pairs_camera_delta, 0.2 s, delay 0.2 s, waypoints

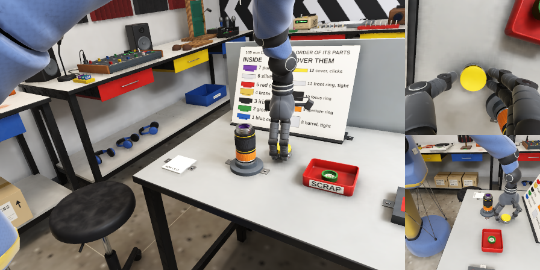R 249 37 885, 11 90 42, -38 43 -82, 65, tips 0 -44 176, 15 43 178, -15 43 178. Camera 468, -12 -90 -43

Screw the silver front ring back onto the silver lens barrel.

position x=+1 y=+3 z=+1 rotation rx=+0.0 ry=+0.5 rz=-0.1 grip=+1 thumb thumb_x=+0 thumb_y=+0 thumb_z=+0 index index_x=+0 index_y=-1 index_z=+0 middle middle_x=+0 middle_y=+0 middle_z=+0
